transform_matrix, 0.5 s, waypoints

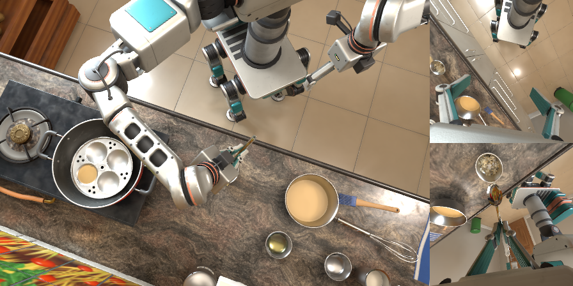R 488 -377 225, -17 62 -77, -96 -27 0, 8. L 414 -65 290, 0 0 -100, 0 100 0, 144. Camera 588 -495 1068, -18 7 -98, 43 90 -1
right matrix: 0.203 -0.964 -0.172 0.488 -0.738 -0.265 0.621 -0.377 -0.644 0.001 -0.765 0.225; gripper: 0.008
left matrix: -1.000 -0.003 0.000 0.414 -0.003 1.000 -0.002 -0.065 0.000 -0.002 -1.000 0.290; gripper: 0.144

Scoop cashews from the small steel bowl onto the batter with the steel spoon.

right matrix: 0.322 -0.831 -0.453 0.493 -0.480 -0.556 0.679 -0.398 -0.816 -0.001 -0.578 0.172; gripper: 0.006
left matrix: -1.000 -0.002 -0.001 0.414 -0.002 1.000 -0.002 -0.065 0.001 -0.002 -1.000 0.290
